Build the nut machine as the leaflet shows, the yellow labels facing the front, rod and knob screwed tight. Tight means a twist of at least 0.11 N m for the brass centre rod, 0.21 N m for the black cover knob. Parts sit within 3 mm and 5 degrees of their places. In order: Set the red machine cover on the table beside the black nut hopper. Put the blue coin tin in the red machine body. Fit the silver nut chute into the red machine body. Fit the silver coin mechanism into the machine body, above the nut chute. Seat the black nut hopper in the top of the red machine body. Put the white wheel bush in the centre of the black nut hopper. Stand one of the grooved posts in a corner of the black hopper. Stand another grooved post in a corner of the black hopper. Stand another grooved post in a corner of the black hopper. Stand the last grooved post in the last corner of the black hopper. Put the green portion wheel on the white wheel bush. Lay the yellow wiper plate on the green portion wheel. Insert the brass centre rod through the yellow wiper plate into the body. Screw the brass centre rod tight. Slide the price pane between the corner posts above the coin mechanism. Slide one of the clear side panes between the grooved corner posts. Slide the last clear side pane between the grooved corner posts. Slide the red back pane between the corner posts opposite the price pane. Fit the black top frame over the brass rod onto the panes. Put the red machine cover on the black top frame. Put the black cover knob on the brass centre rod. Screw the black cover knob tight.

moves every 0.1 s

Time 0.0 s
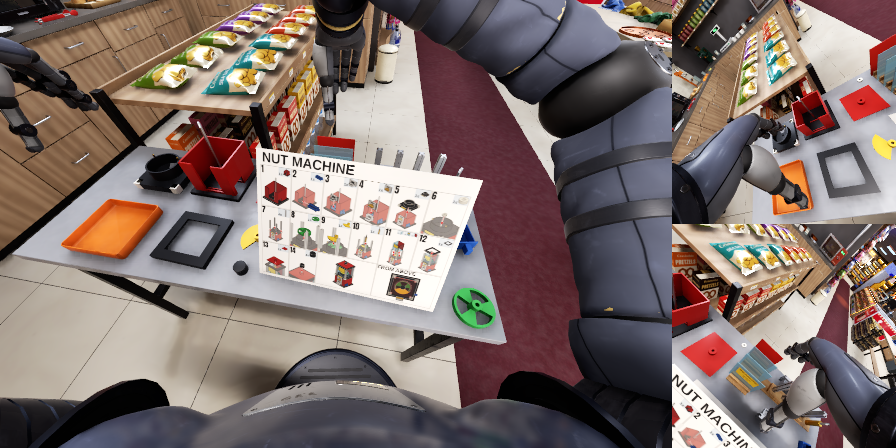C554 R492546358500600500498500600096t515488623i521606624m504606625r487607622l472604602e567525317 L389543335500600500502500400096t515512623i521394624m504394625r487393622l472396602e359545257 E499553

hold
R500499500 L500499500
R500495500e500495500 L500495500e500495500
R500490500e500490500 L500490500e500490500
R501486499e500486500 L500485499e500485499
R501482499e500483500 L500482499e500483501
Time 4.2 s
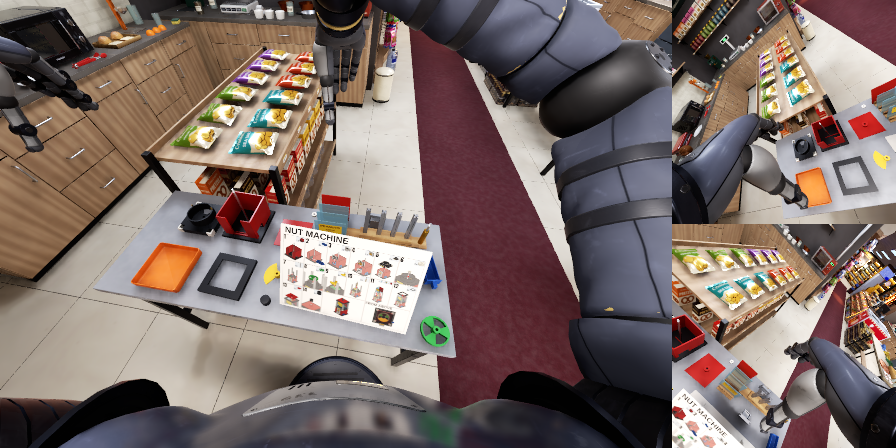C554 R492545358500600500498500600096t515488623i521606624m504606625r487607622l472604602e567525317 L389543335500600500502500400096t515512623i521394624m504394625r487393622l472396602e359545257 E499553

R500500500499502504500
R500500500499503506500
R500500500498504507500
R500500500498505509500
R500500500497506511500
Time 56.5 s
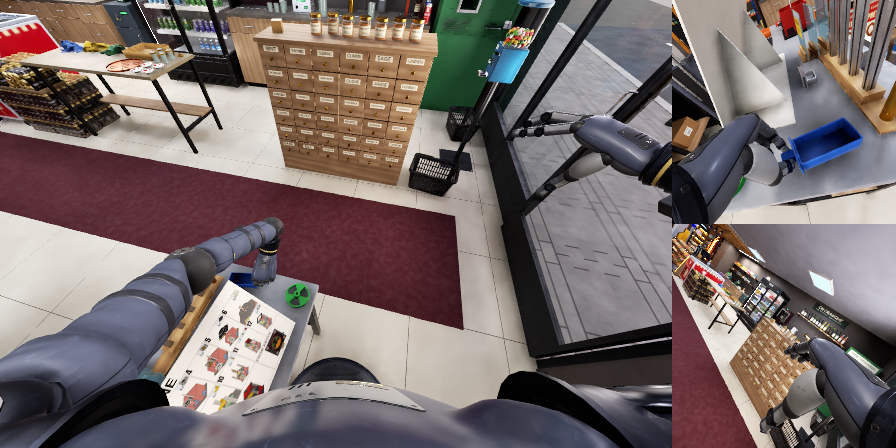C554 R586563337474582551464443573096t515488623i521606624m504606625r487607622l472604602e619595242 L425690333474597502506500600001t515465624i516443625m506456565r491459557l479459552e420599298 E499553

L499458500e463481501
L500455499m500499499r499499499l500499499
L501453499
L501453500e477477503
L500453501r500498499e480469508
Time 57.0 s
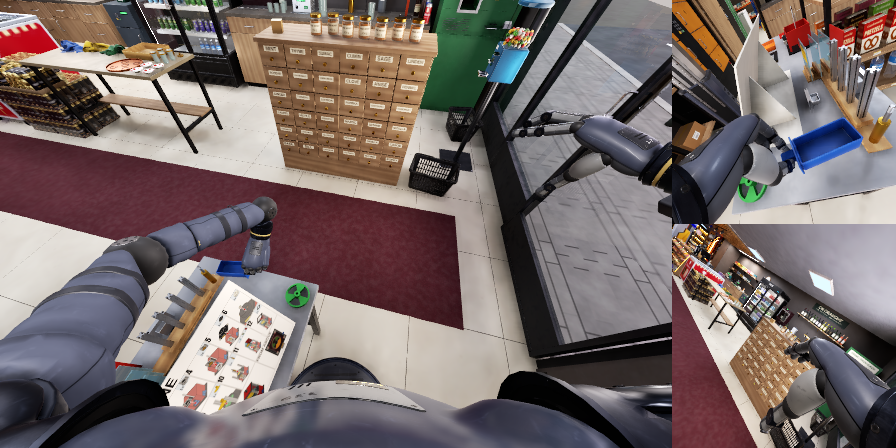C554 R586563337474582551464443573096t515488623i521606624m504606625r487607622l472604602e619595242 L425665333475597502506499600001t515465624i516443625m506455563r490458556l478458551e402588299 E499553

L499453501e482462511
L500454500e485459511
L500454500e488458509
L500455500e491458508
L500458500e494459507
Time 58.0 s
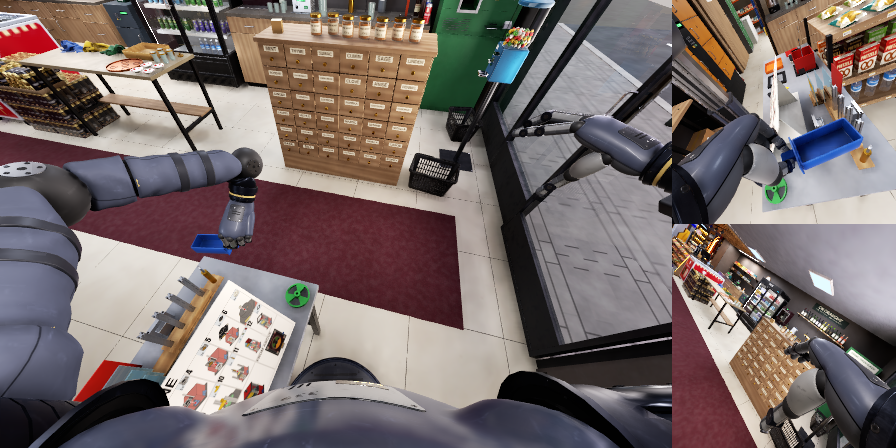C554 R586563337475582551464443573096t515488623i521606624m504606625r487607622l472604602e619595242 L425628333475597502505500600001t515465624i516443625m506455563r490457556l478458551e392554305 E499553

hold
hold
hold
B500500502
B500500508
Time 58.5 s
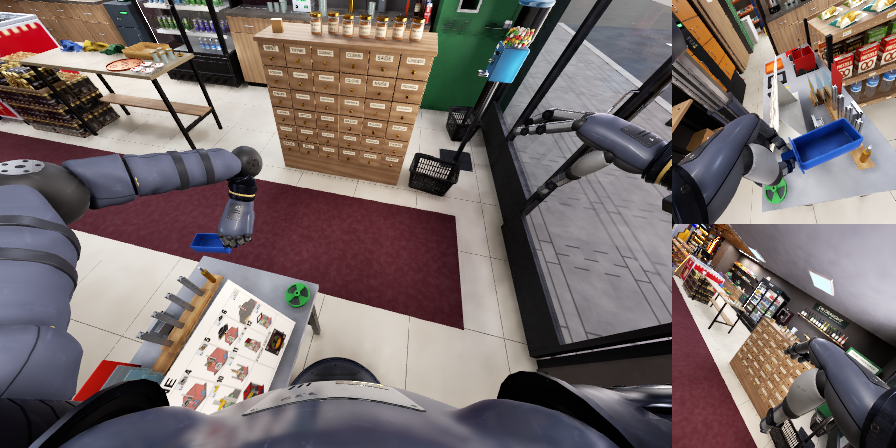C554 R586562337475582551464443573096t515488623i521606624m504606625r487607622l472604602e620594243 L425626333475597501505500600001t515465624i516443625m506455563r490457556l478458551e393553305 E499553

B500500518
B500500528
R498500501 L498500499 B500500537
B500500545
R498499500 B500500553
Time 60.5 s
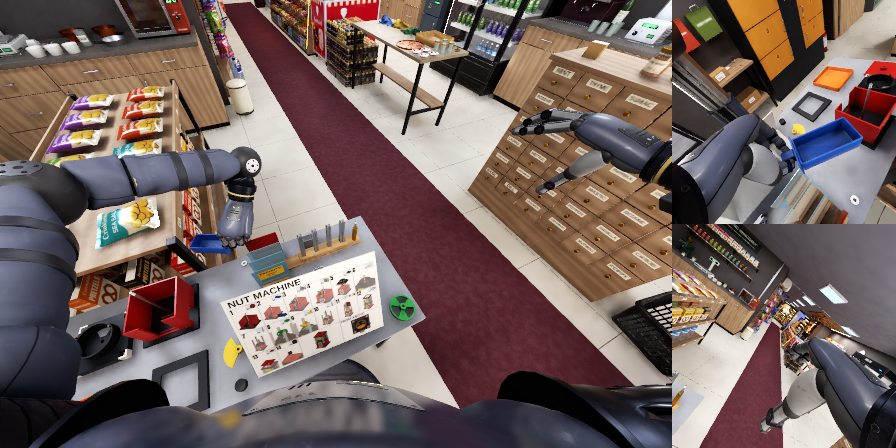C554 R585562337475582551464443573096t515488623i521606624m504606625r487607622l472604602e620594243 L424627333475597501505500600001t515465624i516442625m506455563r490457556l478458551e392553304 E499553

L501499500 B500500539
R501500499 B500500530
B500500520
R502500499 L501500500 B500500511
L502500500
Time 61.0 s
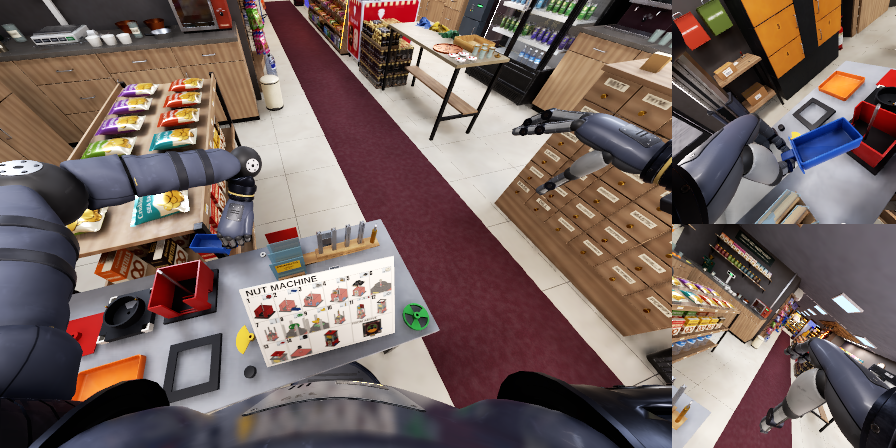C554 R585562337475582551464443573096t515488623i521606624m504606625r487607622l472604602e620594243 L425627333475597501505500600001t516465624i516442625m506455563r490457556l478458551e393553305 E499553

hold
hold
hold
hold
E501500
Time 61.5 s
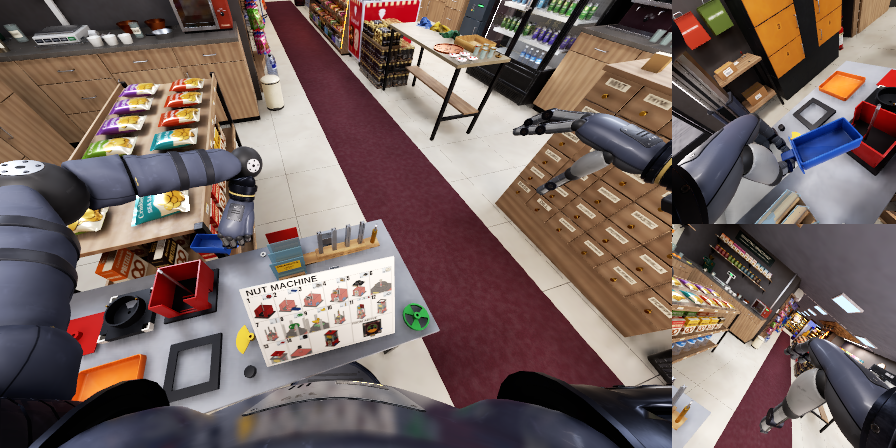C554 R586562337475582551464443573096t515488623i521606624m504606625r487607622l472604602e620594243 L425627333475597501505500600001t516465624i516442625m506455563r490457556l478458551e393553305 E499553

E516499
E544499
E578498
E602497
E610496
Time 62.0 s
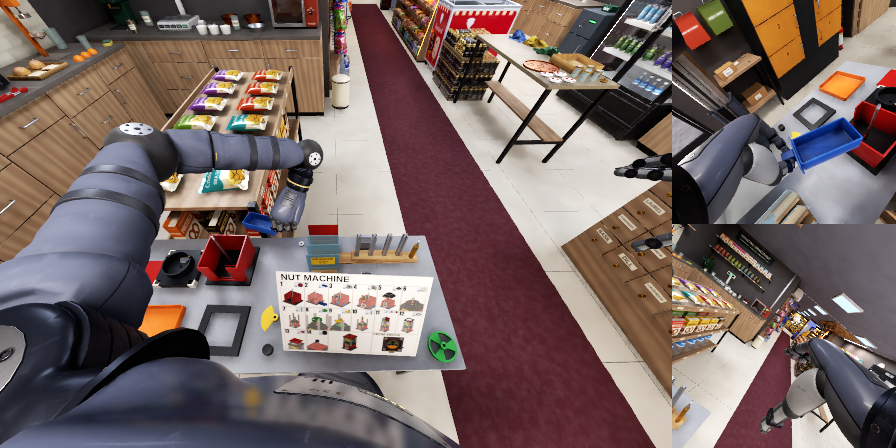C553 R615562301493582557490443581096t515488623i521606624m504606625r487607622l472604602e616594201 L462627350477597510538500593001t516465624i516442625m506455563r490457556l478458551e422553334 E518553

E599496
E570498
hold
hold
hold
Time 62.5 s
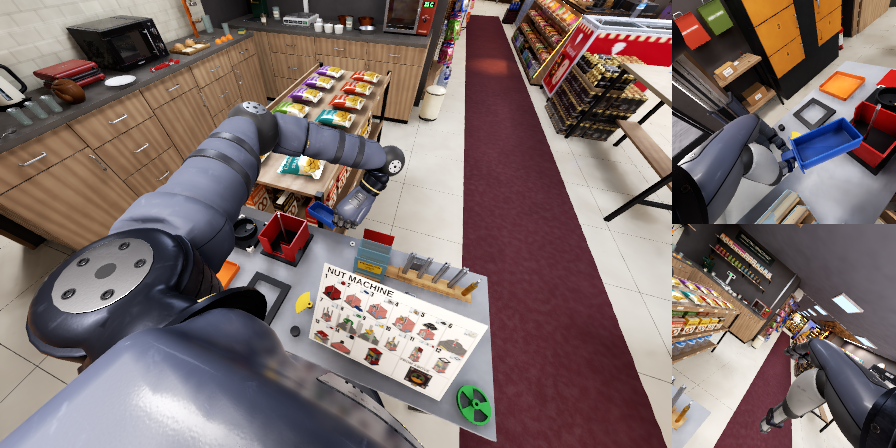C552 R630562262510582556515443581096t515488623i521606624m504606625r487607622l472604602e601595166 L498627355481597516564500577001t516465624i516442625m506455563r490457556l478458551e456554351 E536552

hold
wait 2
L500501500
L497509500
L494519500500499500500
L491531501501497500500
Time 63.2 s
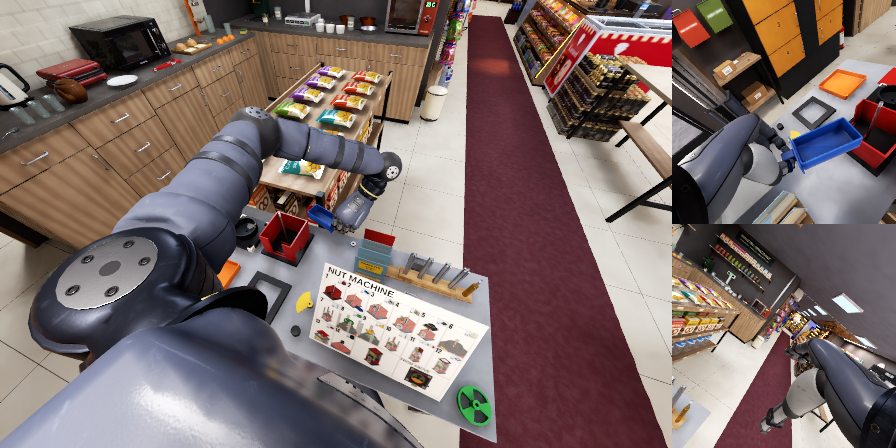C552 R630562262510582556515443581096t515488623i521606624m504606625r487607622l472604602e601595166 L497633355480597516563500578001t516465624i516442625m506455563r490457556l478458551e456556351 E536552

L489540502501495500500
L487547502501494500500e501522497
L486551501501493500500e503524496
L486553501501493501500e502527493
L486553502502493501500e505529492
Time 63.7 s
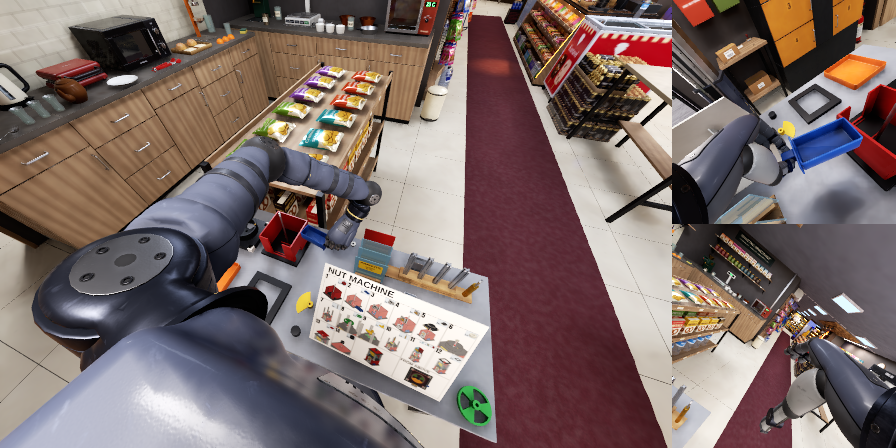C552 R630562262510582556515443581096t515488623i521606624m504606625r487607622l472604602e601595166 L489660356477596515553500585001t516465624i516442625m506455563r490457556l478458551e456569349 E536552

L488553502502493500500e508530490
L490552501501494500500e512531488
L495547500501496500500
L499540500
L500529500
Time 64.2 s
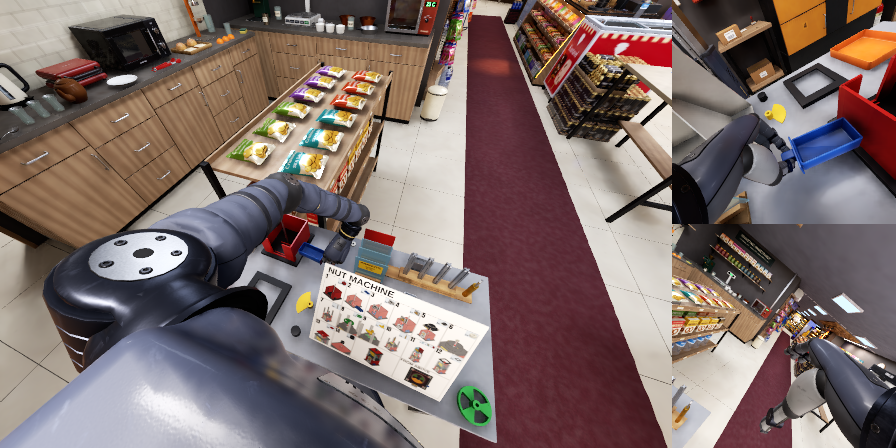C553 R630562262510582556515443581096t515488623i521606624m504606625r487607622l472604602e601594166 L486686356475596514546499589001t516465624i516442625m506455563r490457556l478458551e464586342 E536552

L500520499
L500510500
L500503500
hold
hold
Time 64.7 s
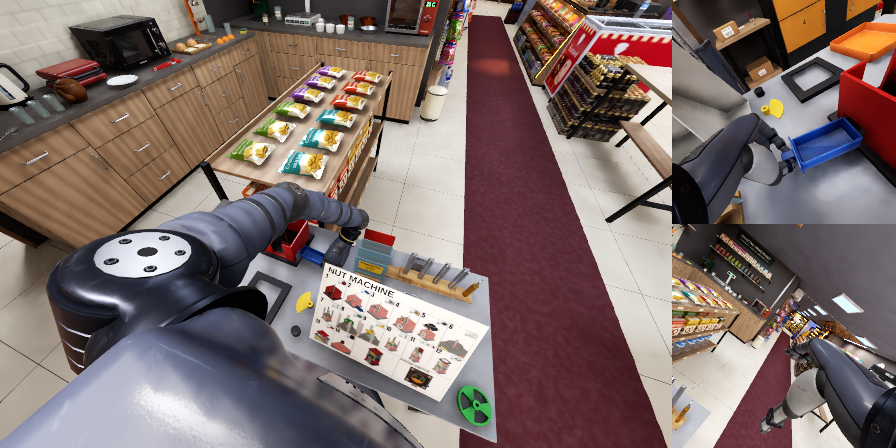C553 R630562262510582556515443581096t515488623i521606624m504606625r487607622l472604602e601594166 L486690356475596515546498589001t516465624i516442625m506455563r490457556l478458551e467590339 E536552

L500500499502499503500
L500500498503499505500
L501500498502500504500
L500500500
L498500502500499499500
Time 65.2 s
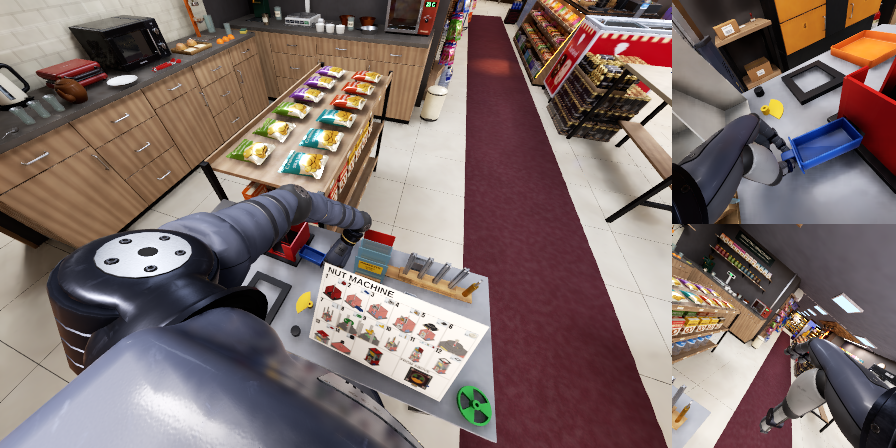C552 R630562262510582556515443581096t515488623i521606624m504606625r487607622l472604602e601594166 L486690356470594517546498589001t516465624i516442625m506455563r490457556l478458551e469591338 E536552

L497501504500498498500
L497502504500498497500
L497502501500499496500
L497502500500500494500
L497502500499501493500
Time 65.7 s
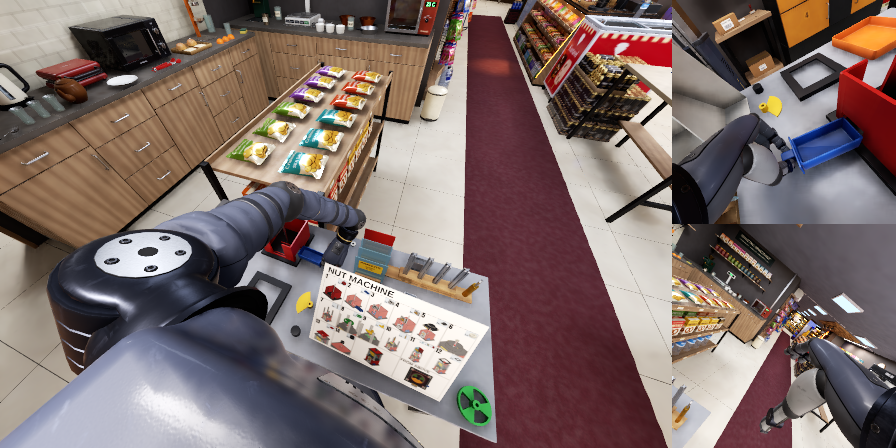C552 R630562262510582556515443581096t515488623i521606624m504606625r487607622l472604602e601594166 L485691357478596517544494590001t516465624i516442625m506455563r490457556l478458551e464590339 E536552

L495501499499503494500
L494500496500506496500
L494500494500507498500e491492505
L494500494500507499500
L495499497500505500500
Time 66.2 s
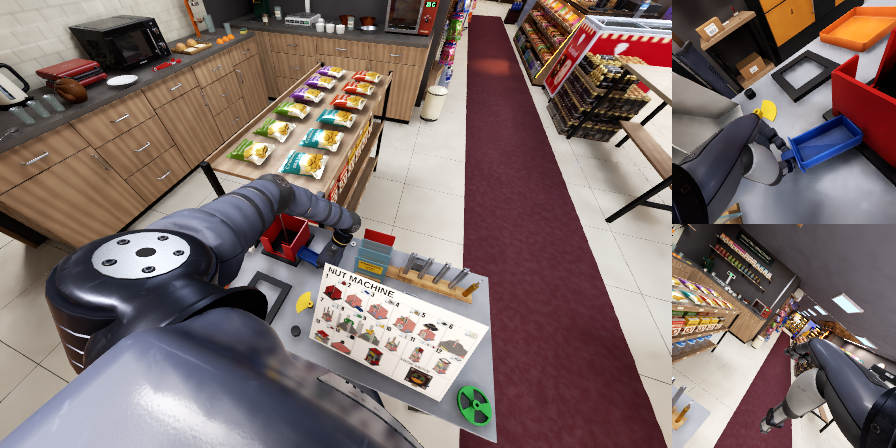C552 R630562262510582556515443581096t515488623i521606624m504606625r487607622l472604602e601595166 L482691355485597518553492585001t516465624i516442625m506455563r490457556l478458551e458587342 E536552

L496500498
L497500497500499501500
L497500495500497501500
L498500495499496501500
L499500496498495501500
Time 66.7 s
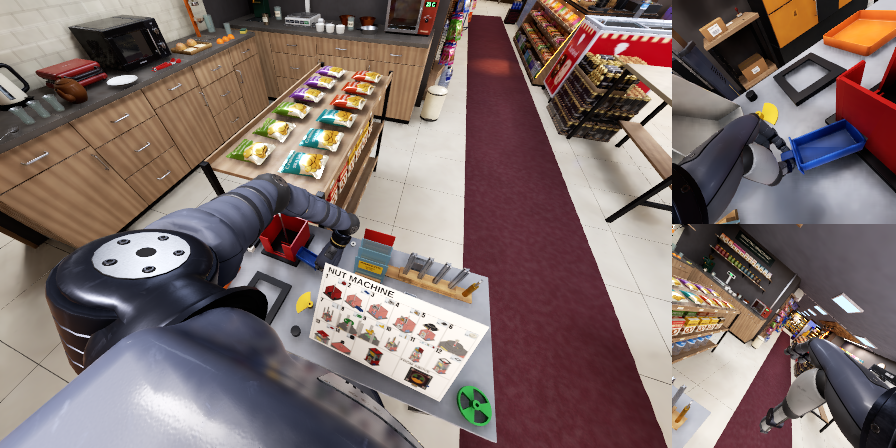C553 R630562262510582556515443581096t515488623i521606624m504606625r487607622l472604602e601594166 L481691353483597517550494587001t515465624i516442625m506455563r490457556l478458551e457587342 E536552

L501501499497495501500
L502501504496494502500t507469486i506528486
L503500507495494503500
L502500508495494503500
L502500508496494502500
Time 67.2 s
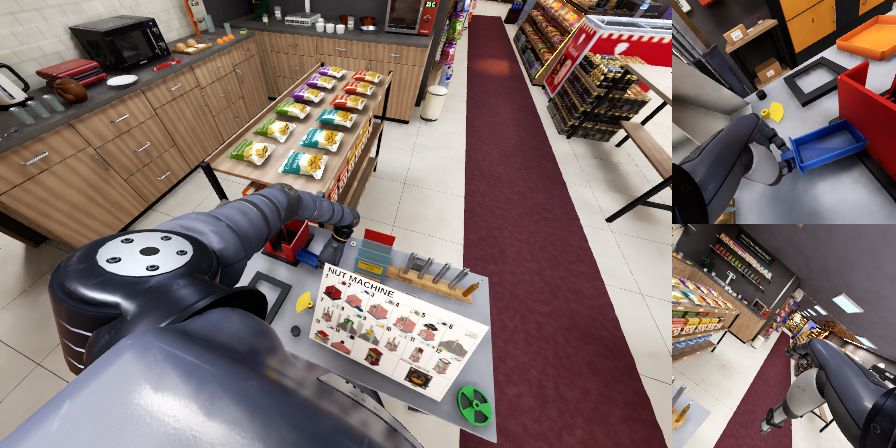C553 R630562262510582556515443581096t515488623i521606624m504606625r487607622l472604602e601594166 L481692355477597506540503592001t515465624i516442625m506455563r490457556l478458551e463591339 E536552

L500499508497495501500
L499499506499496501500
L498500505501498501500
L497502504503500502500
L497503503504501502500
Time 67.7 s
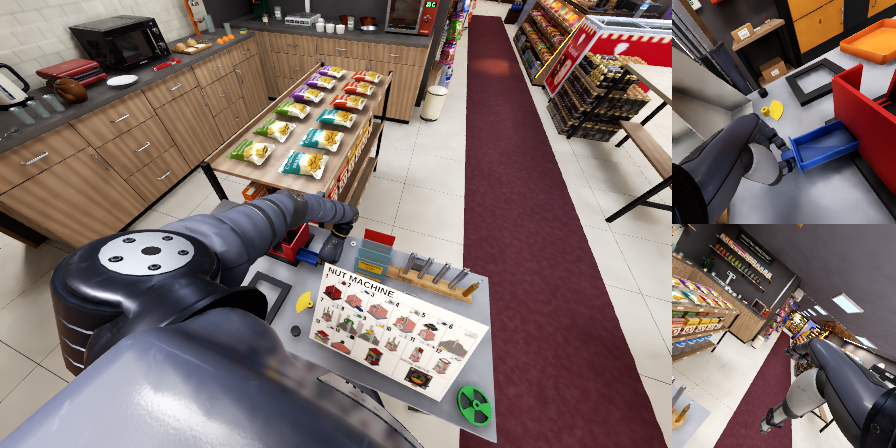C552 R630562262510582556515443581096t515488623i521606624m504606625r487607622l472604602e601594166 L481692358475597506536503593001t515465624i516442625m506455563r490457556l478458551e467593337 E536552

L499501501503501501500
hold
hold
hold
L498502502502501505500
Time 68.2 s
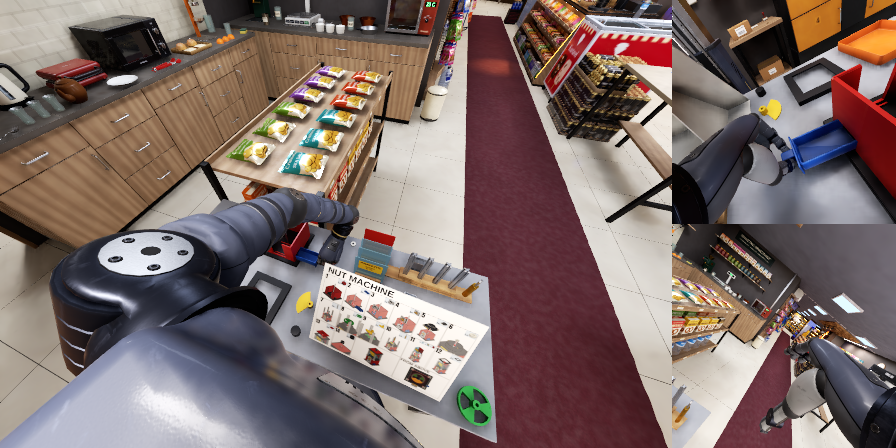C552 R630562262510582556515443581096t515488623i521606624m504606625r487607622l472604602e601595166 L480692359474596509537502593001t516465624i516442625m506455563r490457556l478458551e466593337 E536552

L494503503504502508500
L488503505
L482501508500500500500
L478500509499500498500
L477499509499500497500
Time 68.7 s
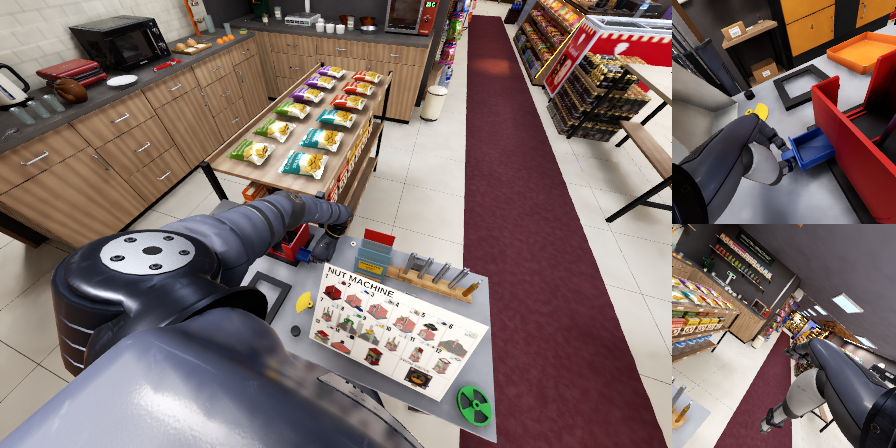C552 R630562262510582556515443581096t515488623i521606624m504606625r487607622l472604602e601594166 L472693362470595511538501592001t516464624i516442625m506455563r490457556l478458551e465594336 E536552

L478500509499500497500
L478500509499500497500
L477500509499500497500e486495505
L476500509499500497500
L484500507
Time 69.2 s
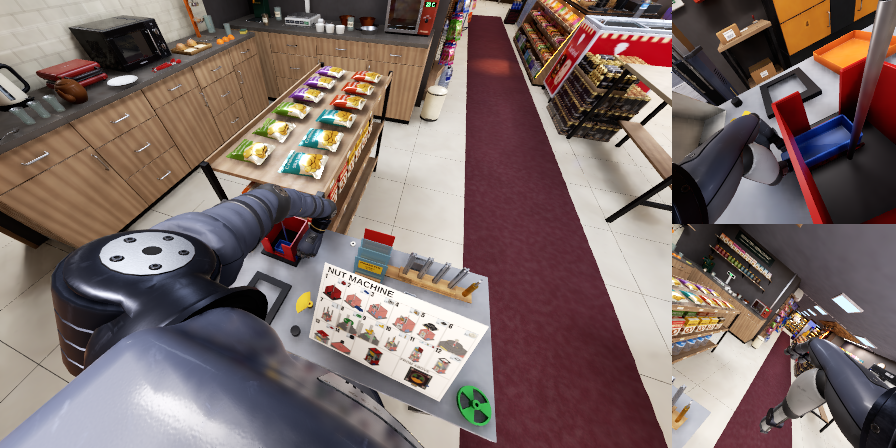C552 R630562262510582557515443580096t515488623i521606624m504606625r487607622l472604602e601595166 L460693367475596509538501592001t515464624i516442625m506455563r490457556l478458551e456592339 E536552

L494500503
hold
L496501501
hold
R498499502 Lt504477490i504522490
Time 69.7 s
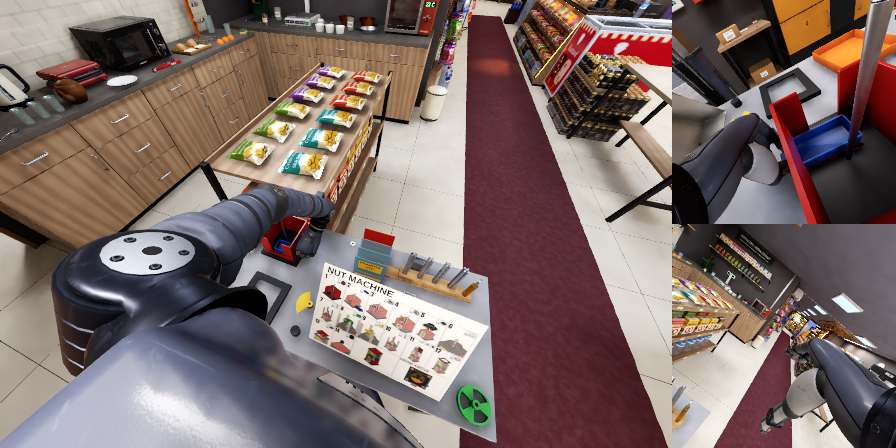C552 R630562262510582557515443580096t515488623i521606624m504606625r487607622l472604602e600594166 L460693367476597509538501592001t515464624i516442625m506455563r490457556l478458551e455592339 E536552

L498500501t501492498i501508498
L499499500t500501500i500499500
L499499500t500502500i499498500
Lt500503500i499497500
R500500499 L501500500t501503500i499496500
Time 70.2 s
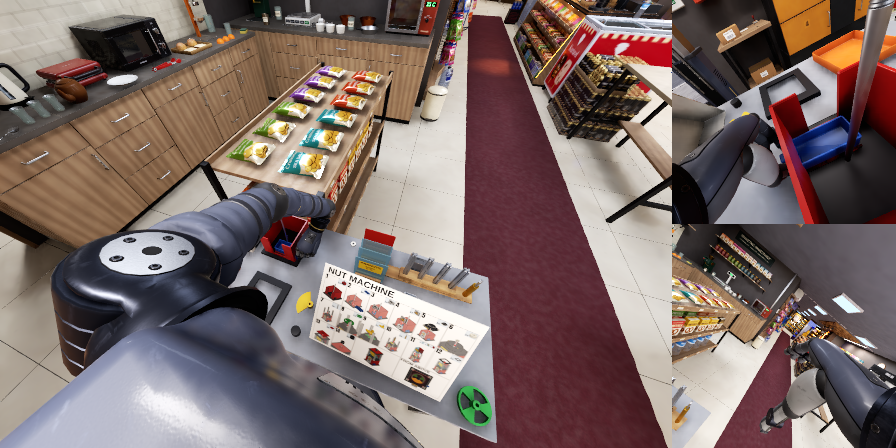C553 R630562262510582556515443581096t515488623i521606624m504606625r487607622l472604602e601594166 L460693367475596509538501593006t515468624i515439626m506455563r490457556l478458551e456591339 E536552

R500500498 Lt500506500i499494500m500502503r500502504l500502504
Lt500504500m500502505l500501503
R500500500 Lm500501508r500502507l501502506
L501499500r500500504l501500503
L506493498m500500504r500500504l500500503
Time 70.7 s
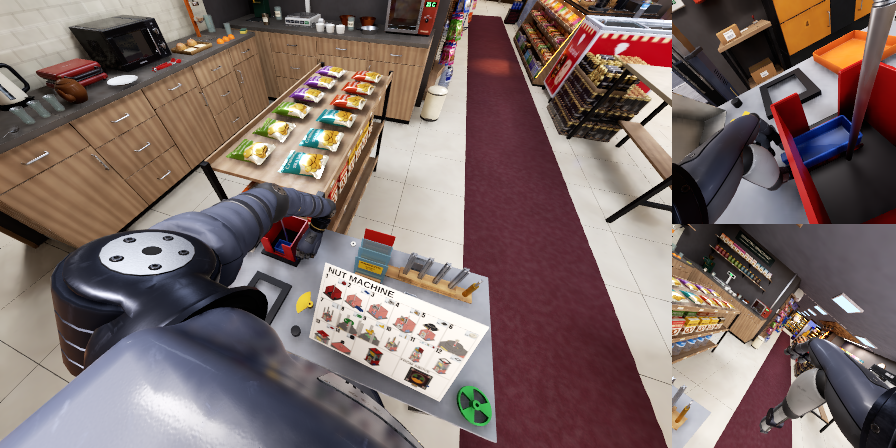C553 R630562262510582556515443581096t515488623i521606624m504606625r487607622l472604602e601595166 L461692367475596509538501592012t515473624i515433626m507457571r490459563l479460557e456591339 E536552

L512487495m500500502l500500502
L513485494m500500502r500500502
L511487495r500500502
L507493497m500499502l500500501
Lr500501501
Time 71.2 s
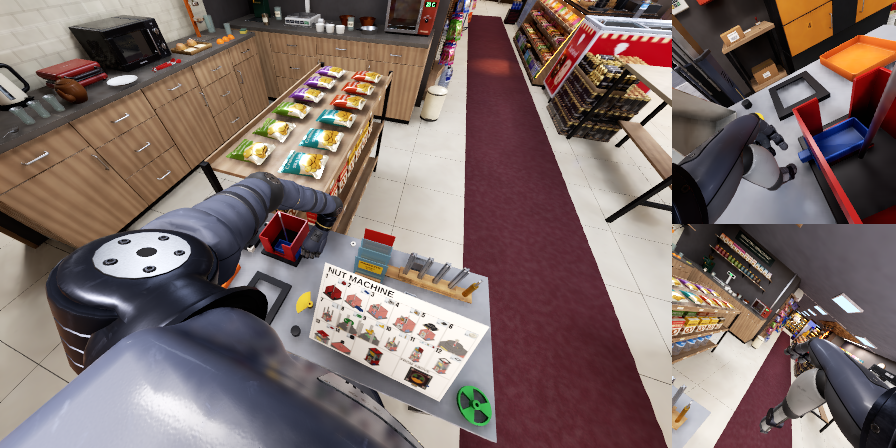C552 R630562262510582556515443581096t515488623i521606624m504606625r487607622l472604602e601594166 L466686365475596510538501592013t515473624i515433626m507457574r490459566l478460559e453586343 E536552

hold
L500500500l501501501
hold
Lt500504501i500495501m499500504
Lt500516503i500482502m498495523
Lt500529501i505470500m497472543
Lt500533498i508470498m501448543
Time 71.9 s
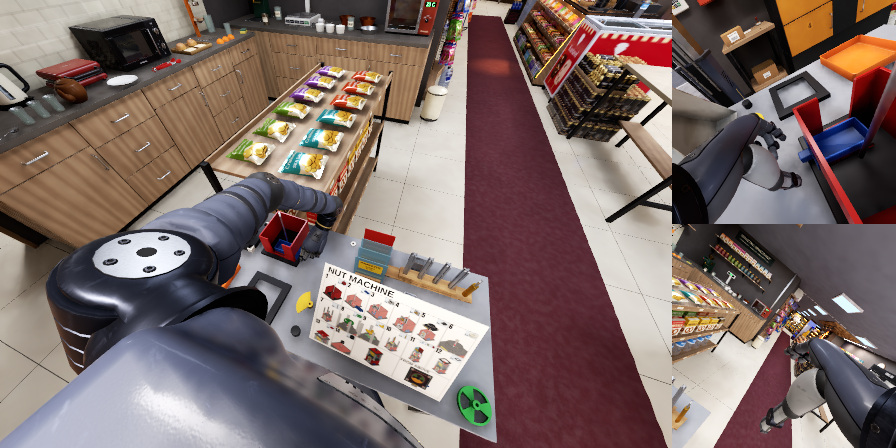C552 R630562262510582556515443581096t515488623i521606624m504606625r487607622l472604602e601594166 L466686364475596509538501592054t515494627i518409627m505442610r490460566l479461560e453586342 E536552

Lt500524496i505481497m503449526
Li504491498m501465507
Li502497499m500483500
hold
Lm500497500
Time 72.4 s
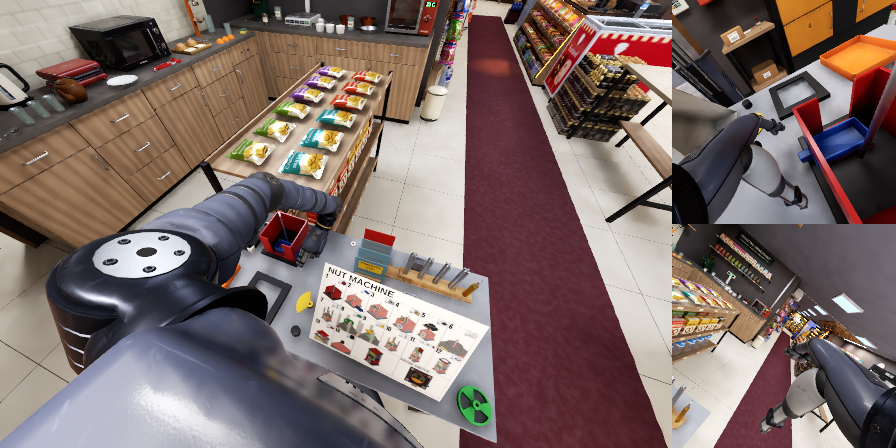C552 R630562262510582556515443581096t515488623i521606624m504606625r487607622l472604602e601594166 L466686364475596509538501592096t515512623i524396625m506394625r490460566l479461560e453586342 E536552

hold
hold
L500490500
L500478500
L500466500
L499459500e479470511
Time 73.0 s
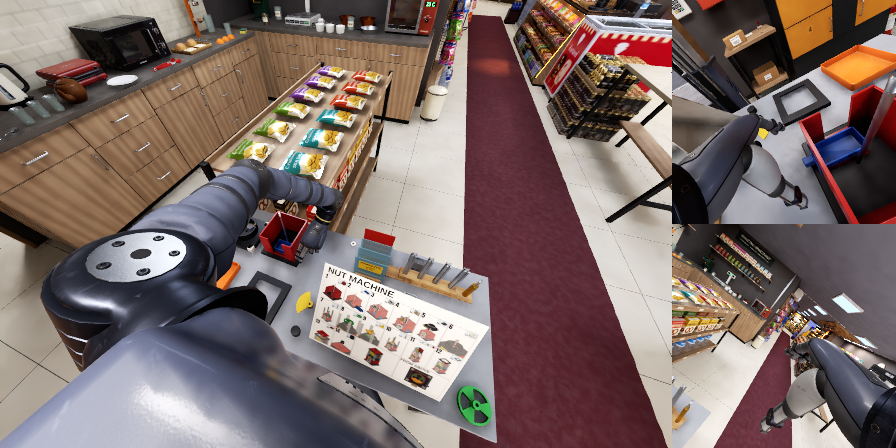C553 R630562262510582556515443581096t515488623i521606624m504606625r487607622l472604602e601594166 L466675364475596510538500592096t515512623i524396625m506394625r490460566l479461560e447580345 E536552

L499454500e480468510
L500453500e480470507
L500452500e481473505
L500452500e481475502
L500455500e484478501
